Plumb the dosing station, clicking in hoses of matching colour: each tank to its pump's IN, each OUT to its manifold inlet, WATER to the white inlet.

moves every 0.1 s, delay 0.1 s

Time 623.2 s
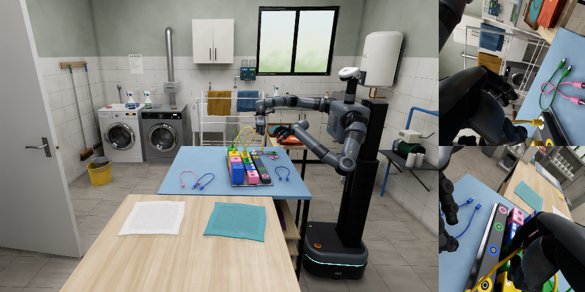C520 R570635671500600500483500402000t514541606i524546608m506545564r486542556e638590755 L599641671439576521497524403045t517484624i526422625m506422624r485422621e671648575

hold
hold
hold
hold
hold
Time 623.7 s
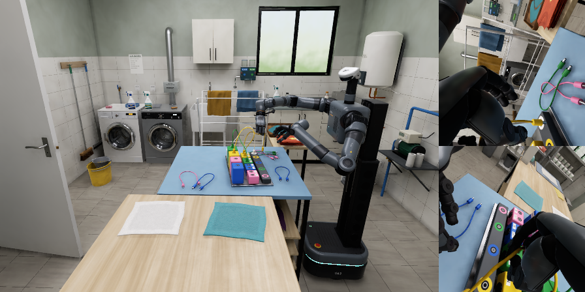C520 R570635671500600500483500402000t514541606i524546608m506545564r486542556e638590755 L599641671439576521497524403045t517484624i526422625m506422624r485422621e671648575

hold
hold
hold
hold
hold
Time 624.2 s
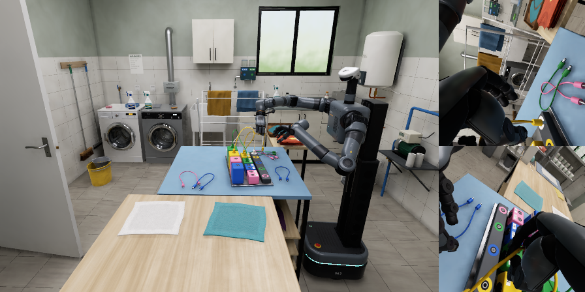C520 R570635671500600500483500402000t514541606i524546608m506545564r486542556e638590755 L599641671439576521497524403045t517484624i526422625m506422624r485422621e671648575

hold
hold
hold
hold
hold
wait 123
